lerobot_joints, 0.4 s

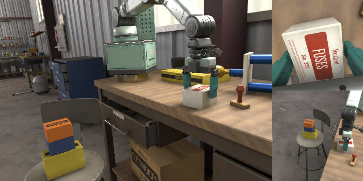R joints -48 75 -1 53 1 52 74, 434 443 926, 0 0 -100, 46 89 0, 94. Camera 1166 509 1122, -89 -38 -24, -37 92 -8
{"j1.pos": -48.0, "j2.pos": 75.1, "j3.pos": -1.1, "j4.pos": 52.8, "j5.pos": 1.1, "j6.pos": 52.3, "j7.pos": 74.3, "grip.pos": 100}

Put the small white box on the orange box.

{"j1.pos": -48.0, "j2.pos": 77.7, "j3.pos": -1.1, "j4.pos": 51.2, "j5.pos": 1.2, "j6.pos": 51.1, "j7.pos": 74.3, "grip.pos": 100}
